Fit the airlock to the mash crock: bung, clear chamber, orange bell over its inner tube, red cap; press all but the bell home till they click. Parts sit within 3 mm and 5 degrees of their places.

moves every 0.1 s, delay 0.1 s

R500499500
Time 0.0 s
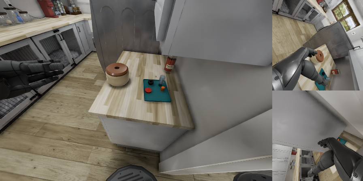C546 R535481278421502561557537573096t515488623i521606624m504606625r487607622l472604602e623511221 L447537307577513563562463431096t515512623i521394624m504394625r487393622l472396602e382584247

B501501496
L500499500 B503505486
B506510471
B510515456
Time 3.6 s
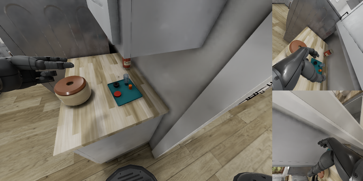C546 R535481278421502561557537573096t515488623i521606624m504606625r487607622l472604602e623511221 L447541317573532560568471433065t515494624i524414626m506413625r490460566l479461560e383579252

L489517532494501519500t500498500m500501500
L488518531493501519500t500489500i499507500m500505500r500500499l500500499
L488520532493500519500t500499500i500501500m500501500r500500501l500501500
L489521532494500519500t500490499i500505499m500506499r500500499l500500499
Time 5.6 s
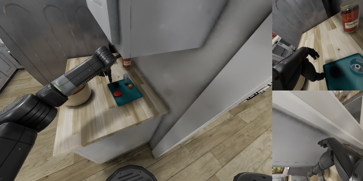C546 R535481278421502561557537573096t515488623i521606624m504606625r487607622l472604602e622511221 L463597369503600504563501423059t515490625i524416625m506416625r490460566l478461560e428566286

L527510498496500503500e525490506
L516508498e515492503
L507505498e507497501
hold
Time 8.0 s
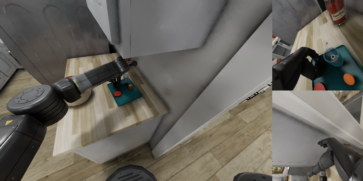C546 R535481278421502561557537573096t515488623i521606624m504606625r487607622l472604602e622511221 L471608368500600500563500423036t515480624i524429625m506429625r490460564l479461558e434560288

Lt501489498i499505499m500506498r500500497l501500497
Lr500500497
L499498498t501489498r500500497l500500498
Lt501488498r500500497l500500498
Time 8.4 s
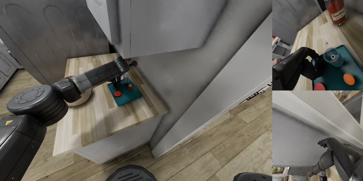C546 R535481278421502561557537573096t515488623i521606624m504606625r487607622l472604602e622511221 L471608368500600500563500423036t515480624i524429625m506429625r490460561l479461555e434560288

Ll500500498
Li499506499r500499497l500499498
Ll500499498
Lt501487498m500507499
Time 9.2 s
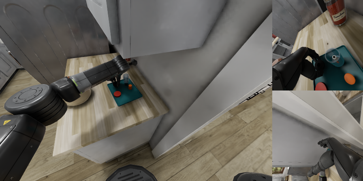C546 R535481278421502561557537573096t515488623i521606624m504606625r487607622l472604602e622511221 L471604368499600500563501422035t516480625i523429625m506429625r490458557l478459551e433558288

L482469494507504505500i500507499r499499499
L475467491511505508500t500485497m500507498r499499499e466483492
L469469487513506510500
L466471485514506510500
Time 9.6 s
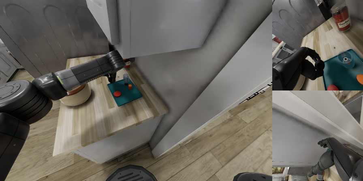C546 R535481278421502561557537573096t515488623i521606624m504606625r487607622l472604602e622511221 L462593366490599513557516420035t515479624i524429625m506429625r490457556l478458551e421553286

L463474481512507509500
L459474479510508506500e449488475
L455474476505509503500e447488469
L452476475500509500500e448489464
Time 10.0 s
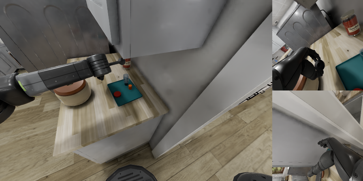C546 R535481278421502561557537573096t515488623i521606624m504606625r487607622l472604602e622511221 L446583359484595528547532418035t515479624i524429625m506429625r490457556l478458551e402548276

L454478476494509497500e456491464
L455482478489508495500e463491466
L457485480485507493500e471492470
L459489482483506493500t502486497i498507498e477493474
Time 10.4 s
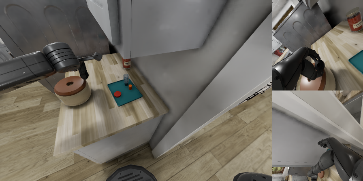C546 R535481278421502561557537573096t515488623i521606624m504606625r487607622l472604602e623511221 L430576350492598518539520410035t515479624i524429625m506429625r490457556l478458551e387545264

L461493484485505493500
L465500486488504495500
L473505490492503497500
L483509494496502499500
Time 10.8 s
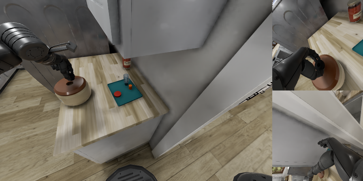C546 R535481278421502561557537573096t515488623i521606624m504606625r487607622l472604602e623511221 L416576344500600501534501406035t516479624i523429625m506429625r490457556l478458551e381545256

L493509497
hold
hold
L500499500500500500500
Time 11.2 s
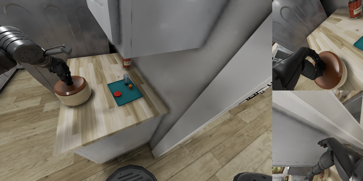C546 R535481278421502561557537573096t515488623i521606624m504606625r487607622l472604602e623511221 L415578344500600500533500406035t516479624i523429625m506429625r490457556l478458551e380546255

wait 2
L500501500
L500502501501500501500
L500504500
L500505500
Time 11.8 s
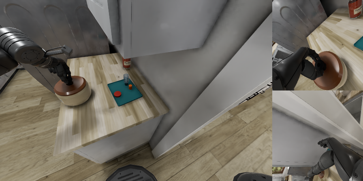C546 R535481278421502561557537573096t515488623i521606624m504606625r487607622l472604602e623511221 L415579344499600501533501406035t516479624i523429625m506429625r490457556l478458551e380547255

L500506499
L500507499
L500508499t500486497
L500509500t500489498i500505499m500506498
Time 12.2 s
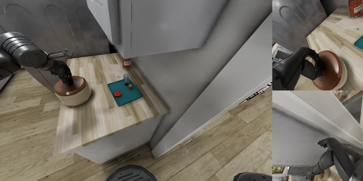C546 R535481278421502561557537573096t515488623i521606624m504606625r487607622l472604602e623511221 L414582344499600501533501406035t516479624i523429625m506429625r490457556l478458551e380548255

L500506500t500496500i500502500m500502500
L500503500t500501500i500499500m500499500
Lt500501500
Lt500501500i500498500m500498500
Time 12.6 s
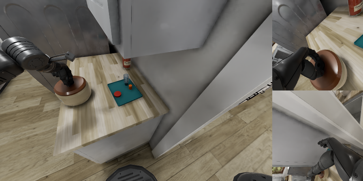C546 R535481278421502561557537573096t515488623i521606624m504606625r487607622l472604602e623511221 L414584344499600501533501406039t516481625i524428625m506427626r490457556l478458551e380549255

L500499499t500502500i500497500m500497500
L500497499t500505500i500495500m500494500r500501501l500501501
L500493499r501503503
L501489498t500502500r500502506l501502505
L503489493i500499500l501501504
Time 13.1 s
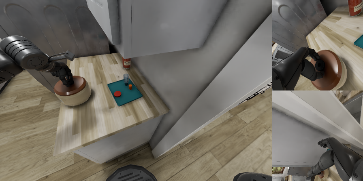C546 R535481278421502561557537573096t515488623i521606624m504606625r487607622l472604602e623511221 L415582344499600501533501406048t515486625i524423625m506422626r490460559l478460553e380548255

L505492486499500499500t500499500r500500503e496494493
L504497485m500501500r500499504l501501504
L504499487
Lr500500502
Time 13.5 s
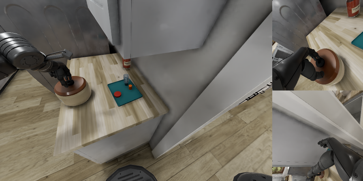C546 R535481278421502561557537573096t515488623i521606624m504606625r487607622l472604602e623511221 L416581339500600500533500406047t516485625i524423625m506422626r490459564l479461558e378547253

L501499497r500500502l500500501
hold
Lr500500501
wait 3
L501500500
hold
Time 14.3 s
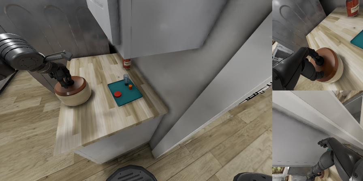C546 R535481278421502561557537573096t515488623i521606624m504606625r487607622l472604602e623511221 L416581338500600500533500406047t516485625i524423625m506422626r490460566l479461559e378547252

hold
hold
L500502500
L500505500
L500508500
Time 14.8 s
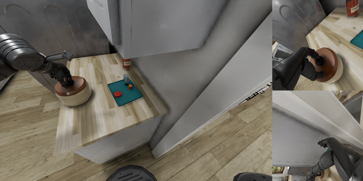C546 R535481278421502561557537573096t515488623i521606624m504606625r487607622l472604602e623511221 L417581339500600500533500406047t516485625i524423625m506422626r490460566l479461559e378548252

L500511499
L500514499i500499500m501499500
L500518499
L499519499m501498501
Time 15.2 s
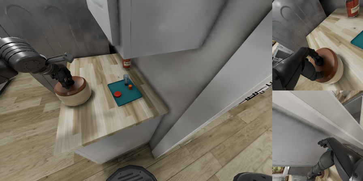C546 R535481278421502561557537573096t515488623i521606624m504606625r487607622l472604602e623511222 L416582339499600503533503406047t516485625i524423625m506423624r490460566l479461559e377549253

L499520499
L499520499
Li500498501
Lm501497503
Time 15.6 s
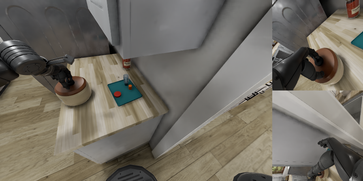C546 R535481278421502561557537573096t515488623i521606624m504606625r487607622l472604602e622511223 L416583340499600505533505406046t516485625i524424624m506424624r490460566l479461559e377550253

Li500497502m501496503
hold
L499518499i500496502
L499516499m501495503
L499512499i501495502
L499507499i501495501m501494502
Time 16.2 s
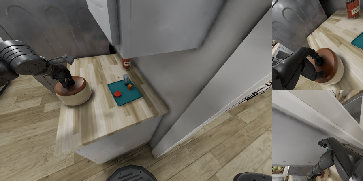C546 R535481278421502561557537573096t515488623i521606624m504606625r487607622l472604602e622511223 L416582340499600505533505406046t516485625i523424626m506423625r490460566l479461559e377549253

L499501500t499504499i501490500m501490501
L499495500t499504500i500489500m501489501
L505489503499501500500i500490499m501489501
L517485508502502501500t500501500i500500499m500495500e508491511
